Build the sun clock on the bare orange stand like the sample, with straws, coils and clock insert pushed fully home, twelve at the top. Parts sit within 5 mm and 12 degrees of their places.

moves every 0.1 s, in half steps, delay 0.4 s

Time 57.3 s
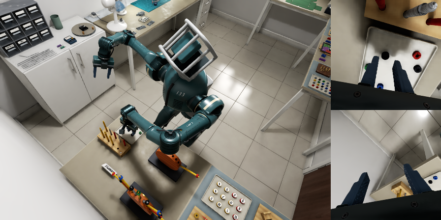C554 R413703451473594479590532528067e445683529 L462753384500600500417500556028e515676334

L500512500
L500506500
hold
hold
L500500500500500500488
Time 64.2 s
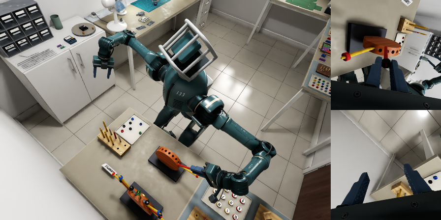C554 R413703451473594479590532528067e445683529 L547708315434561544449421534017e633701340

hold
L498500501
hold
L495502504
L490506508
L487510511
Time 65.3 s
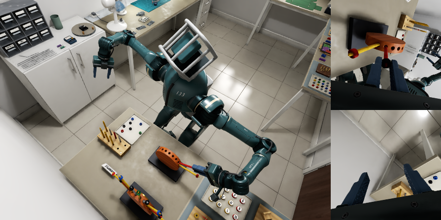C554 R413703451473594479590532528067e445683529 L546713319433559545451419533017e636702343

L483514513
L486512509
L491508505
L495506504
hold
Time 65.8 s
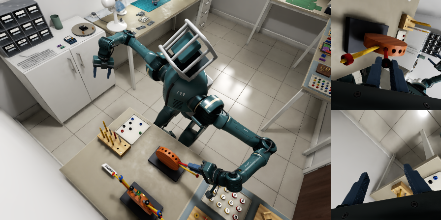C554 R413703451473594479590532528067e445683529 L541718322433559545451419533017e635702343

hold
L496504506500502500517
L495504504
L498502501
L505496496
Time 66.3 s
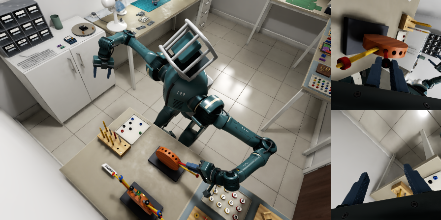C554 R413703451473594479590532528067e445683529 L540718322433559545451419533017e635702343

L512488491
L520480486e501510504
L532462483499500496500
L535446486495500491495
L516436515487500482500
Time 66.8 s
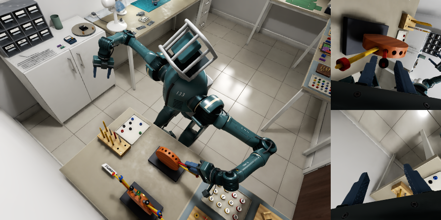C554 R413703451473594479590532528067e445683529 L541717322433559546452419533034e635702343

L492440546482500475500
L466464569481500473500
L449492575482500475500
L441514576485502478500
L438528573488502481497
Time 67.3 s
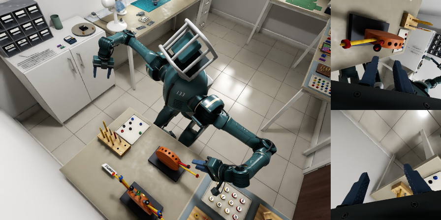C554 R413703451473594479590532528067e445683529 L544703326442572539441430541029e633700340

L437538571490500485497
L437542569491500486500
L438544567491500488500
L435546566491500488500
L437544565491500488500e389462446
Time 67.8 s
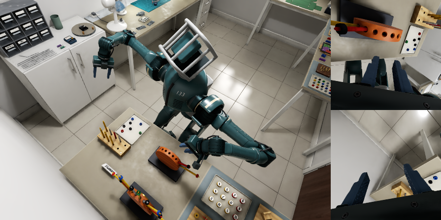C554 R413703451473594479590532528067e445683529 L530707344457585530430447548026e622693327

L435544566491500488500
L435544566489500489500
L436544567491500486500
L436542567491498486500e340464495
L435540566491498486500
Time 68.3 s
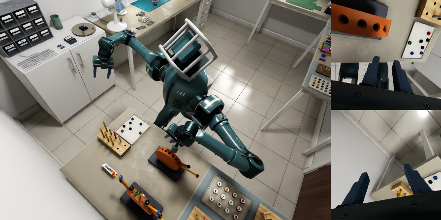C554 R413703451473594479590532528067e445683529 L511720363468592522425461553026e595683312

L435536566491500486500
L436534567490500485500
L435532572487500483500
L437528571487500483500e368484576
L437526571487500483500
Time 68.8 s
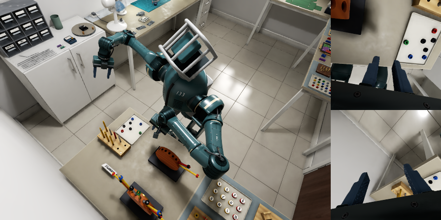C554 R413703451473594479590532528067e445683529 L496730380479597515421475556026e553675312

L440526568487500483500
L451538557491500486500
L466548541495500491500
L483550522496500495500
L494544507
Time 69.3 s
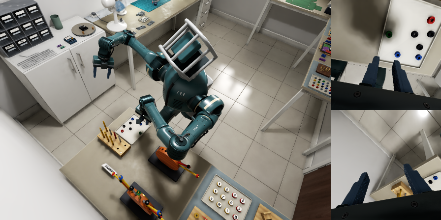C554 R413703451473594479590532528067e445683529 L479738399496600503418495557026e518673332

L497526499
L499508498
L500500500
hold
L500502500
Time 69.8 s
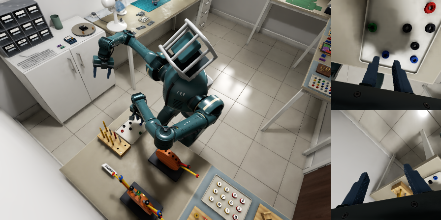C554 R413703451473594479590532528067e445683529 L474749404501600499418501557026e509679340

L500514500
L501528502
L501534504
L501532502
L500526500
L500518500
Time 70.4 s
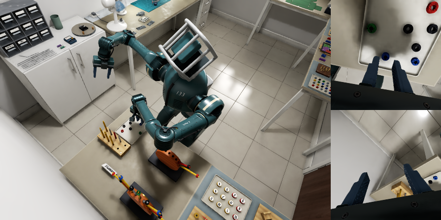C554 R413703451473594479590532528067e445683529 L474752405500600500418500558026e509680340

L500510500
L500506500
L500504500
hold
L500500500500500500487
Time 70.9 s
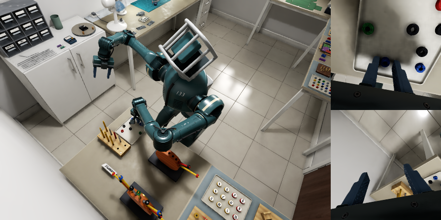C554 R413703451473594479590532528067e445683529 L474758405500600500418500557026e508683340

hold
hold
hold
hold
L500500500500500500494
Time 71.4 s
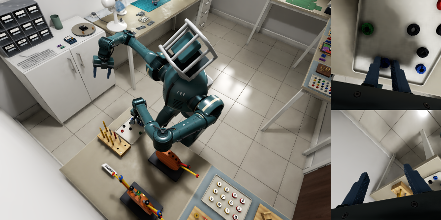C554 R413703451473594479590532528067e445683529 L474759405500600500418500557017e508684341

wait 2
L500470500
L497440497
L482424481
L466422462e521460483
L451426446e521466483
L444438438e520478484
L438444434500502500500e514484491
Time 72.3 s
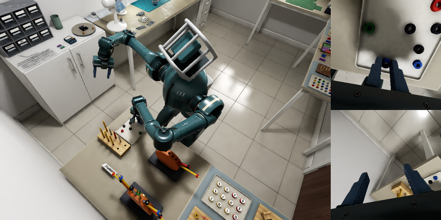C554 R413703451473594479590532528067e445683529 L474751404500600500418500558017e510679339

L438442432
L440442433500500500500
L440444433
L438444434
L439446436
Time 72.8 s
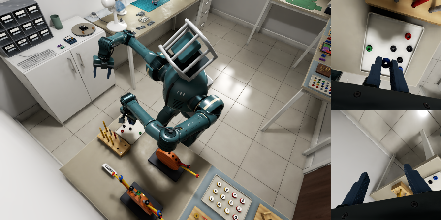C554 R413703451473594479590532528067e445683529 L460733388500600500419500558017e514672336

L445448440
L452458448501500502500
L463480460
L477502474
L489508487498500501500
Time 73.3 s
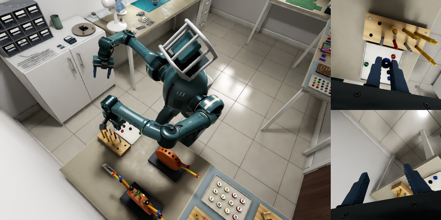C554 R413703451473594479590532528067e445683529 L444718370501600500418501558017e512669340

hold
hold
hold
L503516501
L504530500
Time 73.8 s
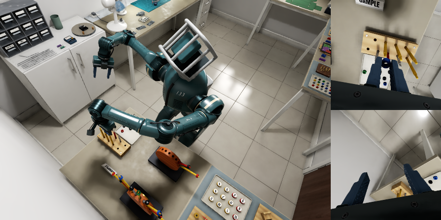C554 R413703451473594479590532528067e445683529 L437715363500600500418500558017e510670343

L504534499
L502526499
L500522500
L500520500
L500522500
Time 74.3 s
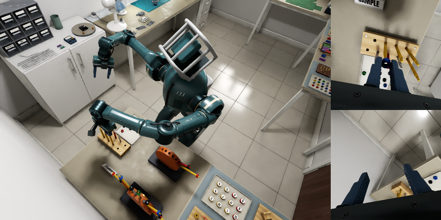C554 R413703451473594479590532528067e445683529 L438719363500600500418500558017e510672342

L500524500
L500526500
L500520500
hold
L500512500
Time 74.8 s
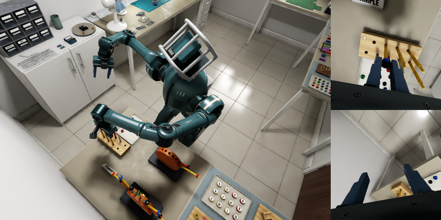C554 R413703451473594479590532528067e445683529 L438725363500600500418500558017e510674341

hold
hold
L500482500
L500450500
L502414499
L514406497501500502500
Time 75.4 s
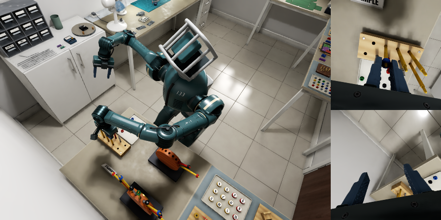C554 R413703451473594479590532528067e445683529 L438726363500600500418500558017e510675340

L542426482504500505500e545456466
L573454468508500510500
L589474459509500512500
L594482460509500512500
L595482462511500511500
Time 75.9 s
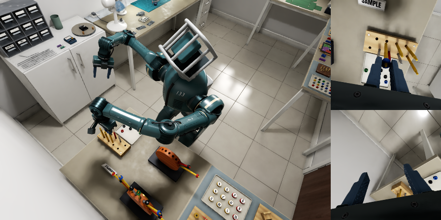C554 R413703451473594479590532528067e445683529 L444706360497600502418497558017e514666339

L596478461511500511500
L594476460511500511500
L592474461509500512500
L592470461509500512500
L590466461509500512500e607514478
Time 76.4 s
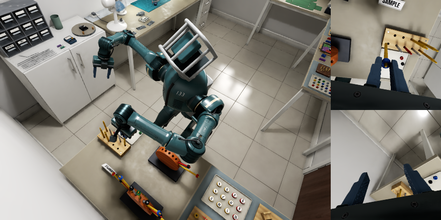C554 R413703451473594479590532528067e445683529 L469700350485598510420482557017e542666319

L590466461510500509500e604516486
L593466462510500509500e602520493
L593468462509502512500
L590470461509502512500
L592476461509500512500
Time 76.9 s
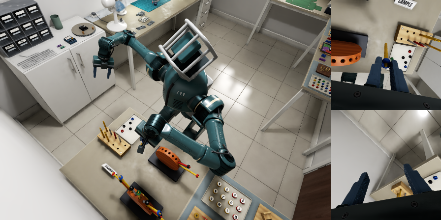C554 R413703451473594479590532528067e445683529 L493692340474595518422469555017e570670311

L592482461511500511500
L594490460511500511500
L592498461509500512500
L594508460509500512500
L592516461509500512500
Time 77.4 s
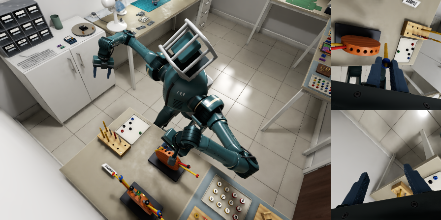C554 R413703451473594479590532528067e445683529 L516685331464590525427456552017e597679313

L581520465508500510500
L568522472507500508500
L537528486504500505500
L509532501503500503500
L496522506
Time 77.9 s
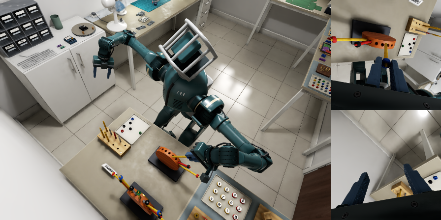C554 R413703451473594479590532528067e445683529 L542688320454582532433443548017e619691324

hold
hold
hold
L496506501
L491512505
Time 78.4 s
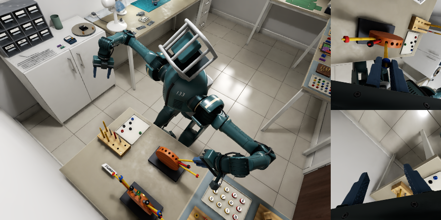C554 R413703451473594479590532528067e445683529 L544693319452581534434441547017e624694329

L490516508
L490514508
L490516508
L488520509e501508502
L486522509
L486522509
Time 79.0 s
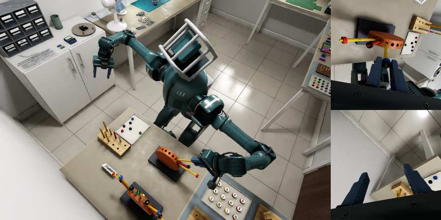C554 R413703451473594479590532528067e445683529 L542696321452581534434441547017e625694330

L488520509
L490516508
L493510505
L496506501
hold
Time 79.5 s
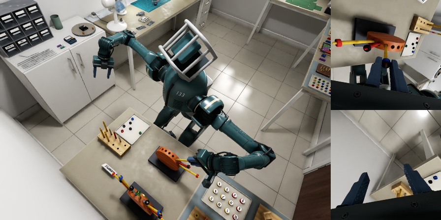C554 R413703451473594479590532528067e445683529 L539701323452581534434441547017e626695330

L496506501
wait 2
L497506503500500500513
L499504503
L500500500
L503494497
L508486493
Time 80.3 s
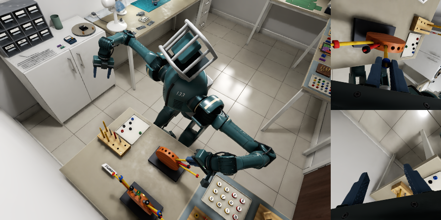C554 R413703451473594479590532528067e445683529 L539703323452581534434441546020e626695331

L514474491499502498500
L520452490497500497500
L516438496495500491497
L490446523490500485500
L457470551483500479500
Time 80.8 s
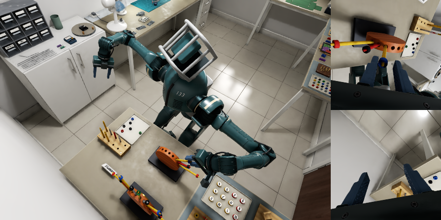C554 R413703451473594479590532528067e445683529 L540701323452581534434441547030e625695330

L437500565483500479500e436460460
L433522564487500482500
L432536562491500486500
L431544561491500488500
L430546559491500488500
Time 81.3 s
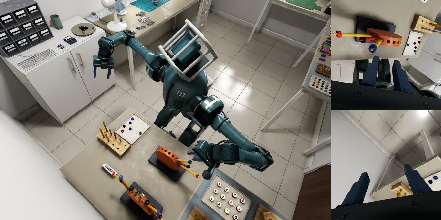C554 R413703451473594479590532528067e445683529 L536689329463589526427454552027e613688320

L430548559491500488500
L430550559494500490500e409468481
L432550558494500490500
L432548556492500490500
L432548556492500490500
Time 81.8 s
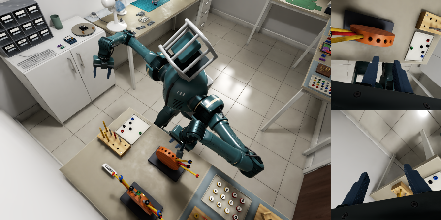C554 R413703451473594479590532528067e445683529 L517700345475595517422470555027e592679312

L430548559492500490500
L430546559492500490500
L430546559493500492500e389488528
L430546559495500491500e390490538
L430546559495500491500e393498545
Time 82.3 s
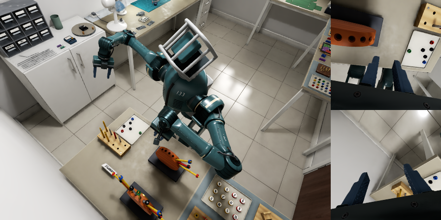C554 R413703451473594479590532528067e445683529 L497714362487599510420483557027e562673311

L430546559495500493500e400506551
L430544559496500495500
L429544559496500495500
L429544561496500495500
L432546558497500497500
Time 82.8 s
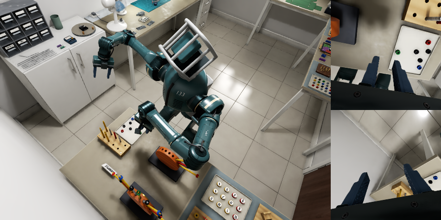C554 R413703451473594479590532528067e445683529 L480726377495600504419493558027e533672321

L447554546497500499500
L463558531499500498500
L480554514
L493546505
L500526500
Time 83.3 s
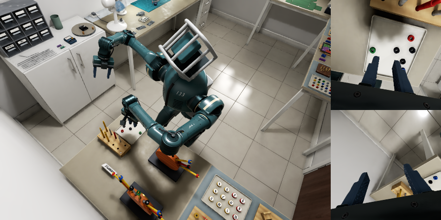C554 R413703451473594479590532528067e445683529 L462738392500600500419499558027e512678337

hold
L499500498
hold
hold
hold
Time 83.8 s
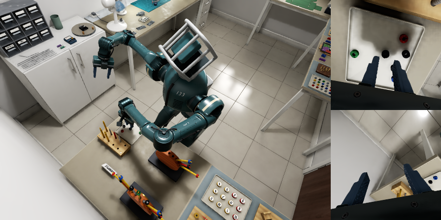C554 R413703451473594479590532528067e445683529 L458749395500600500419500558027e508683340

L500514500
L499530498
L501536497
L500532500
L500526500
L500520500
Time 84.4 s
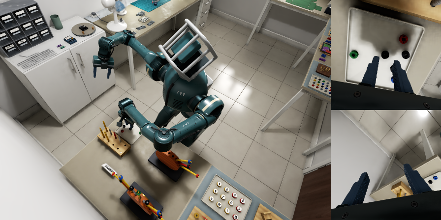C554 R413703451473594479590532528067e445683529 L458751395500600500419500558027e508685340

L500512500
L500506500
hold
hold
L500500500500500500486
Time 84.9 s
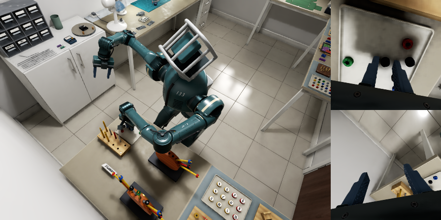C554 R413703451473594479590532528067e445683529 L458759395500600500419500558027e508688340

hold
hold
hold
hold
L500500500500500500494
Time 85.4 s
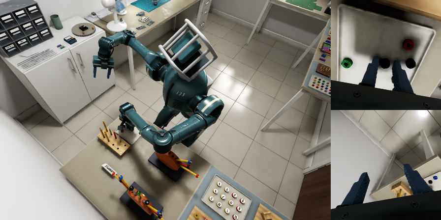C554 R413703451473594479590532528067e445683529 L458759395500600500419500558018e508688340

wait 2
L500472500
L499444498
L494424483
L485420467e515454490
L478424448
L471430436
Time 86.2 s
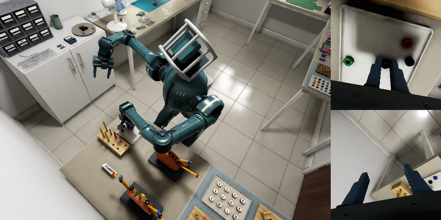C554 R413703451473594479590532528067e445683529 L458751395500600500419500558017e508685340

L470436432
L470436432
L474442437
L477454447
L483478461
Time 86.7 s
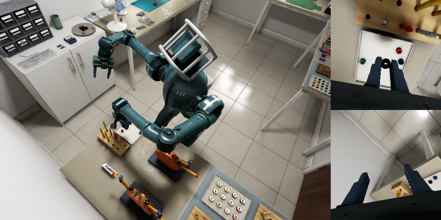C554 R413703451473594479590532528067e445683529 L452732379500600500418500558017e513676336

L489500476
L493508488
hold
hold
hold
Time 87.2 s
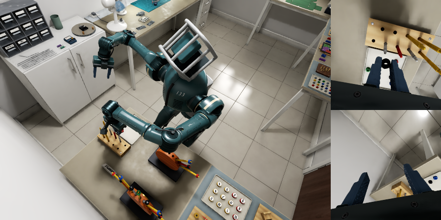C554 R413703451473594479590532528067e445683529 L447725368500600500418500558017e515673335

hold
L503514501
L504526500
L504528500
L502524499
L500520500
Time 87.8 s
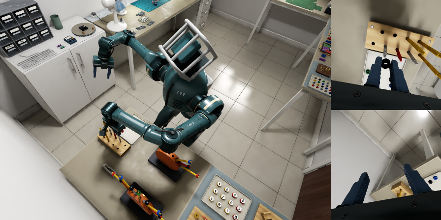C554 R413703451473594479590532528067e445683529 L447727368500600500418500558017e515674335

L500518500
L500520500
L500524500
L500526500
L500522500
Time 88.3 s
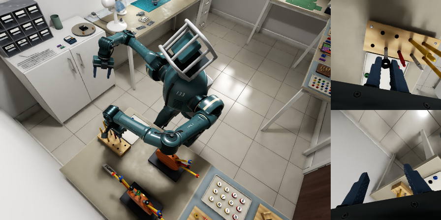C554 R413703451473594479590532528067e445683529 L448733368500600500418500558017e515677334

hold
hold
hold
L500478500
L502444499
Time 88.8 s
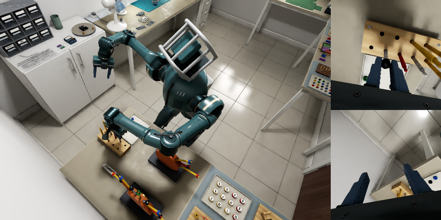C554 R413703451473594479590532528067e445683529 L448736368500600500418500558017e515679334

L506410498
L517402494501500502500
L545418477504500505500
L576444463505500507500e578472440
L592462454507500506500e594482432
L594466455507500506500
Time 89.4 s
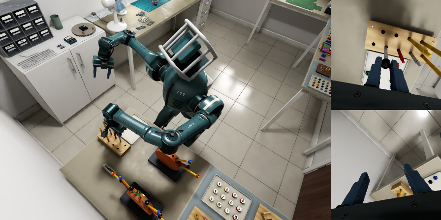C554 R413703451473594479590532528067e445683529 L448723368500600500418500558017e517671334

L594468455507500508500
L596468455505500509500
L594466455507500506500
L594466455507500506500
L596466455507500506500e612510479
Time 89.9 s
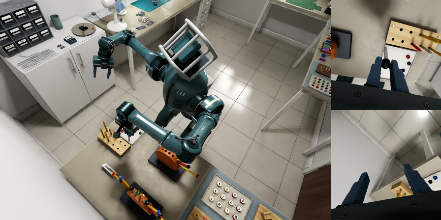C554 R413703451473594479590532528067e445683529 L469709358493600505419491558017e541668318

L596466455505500507500
L596466455505500509500
L594468455507500508500
L595472453507500506500
L595476453507500506500
